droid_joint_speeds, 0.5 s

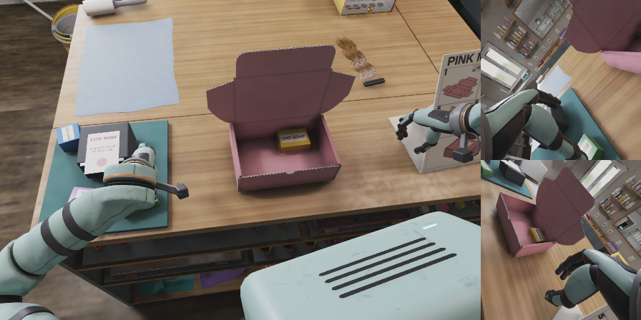R joints 91 105 -76 123 111 -57 33, 463 -312 1034, 0 0 -100, 91 42 0, 30, tips 13 18 104, 18 61 105, 4 60 105. L joints 48 66 -24 134 84 -117 101, 480 244 991, 13 5 -99, -99 -6 -13, 81, tips 13 11 103, 18 -89 104, 3 -89 106. Torso joints 212. Base. Camera 105 112 1606, 53 -8 -84, -13 -99 1

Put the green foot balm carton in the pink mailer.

[0.00, 0.00, 0.00, -0.01, 0.00, 0.00, 0.00, 0.63, 0.000, 0.000, 0.000, 0.000, 0.000, 0.000, 0.000, 0.000, 0.000, -0.25, 0.26, 0.14, 0.06, -0.02, 0.04, 0.31, 0.00, 0.000, 0.000, 0.000, 0.000, 0.000, 0.000, 0.000, 0.000, 0.000, 0.000, 0.000, 0.000, 0.000]
